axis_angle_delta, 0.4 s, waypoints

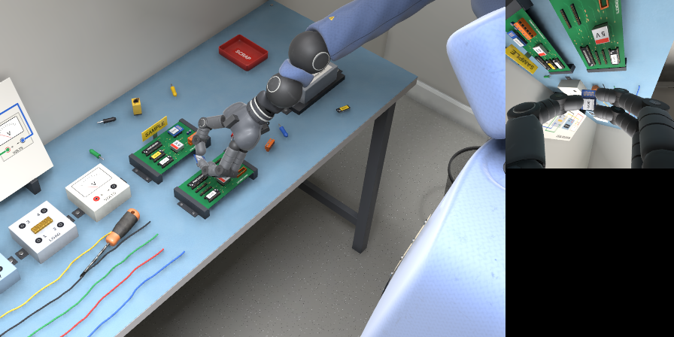R 730 -64 131, 44 54 -71, -88 42 -23, 16, tips 0 -21 158, 15 17 160, -15 17 159. Base. Camera -119 744 1373, 44 -51 -74, -75 -66 1

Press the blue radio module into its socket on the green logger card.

position: 1.6 -5.9 -1.9; rotation: -0.89 0.28 0.35 25.9; gripper: 0.1; thumb: 0.0 0.2 -0.1; index: 0.0 -0.1 -0.1; middle: 0.0 -0.2 -0.1
base: 0.0 0.0 0.0
